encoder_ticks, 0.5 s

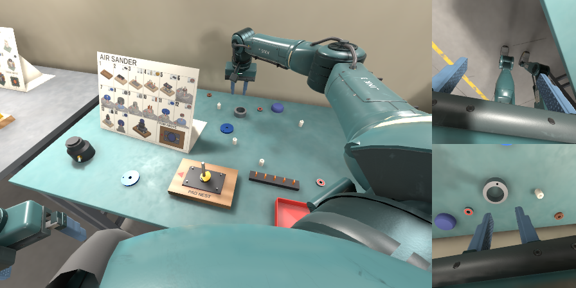R joints 86 44 -92 49 -97 76 45, 620 -449 128, 16 -13 -98, 62 79 0, 36. L joints 102 58 -107 135 -90 81 -104, 318 200 154, -1 0 -100, 0 -100 0, 110. Torso joints 464. Base. Head -30 48. Camera 97 -39 530, 58 -33 -74, -50 -87 0
3025,2546,999,2605,939,2909,2556,36,3209,2709,829,3582,1025,2968,862,110,464,0,0,2048,1707,2594

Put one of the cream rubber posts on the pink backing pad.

2928,2526,987,2618,822,2542,2411,36,3209,2710,829,3582,1025,2968,862,110,464,0,0,2048,1707,2594
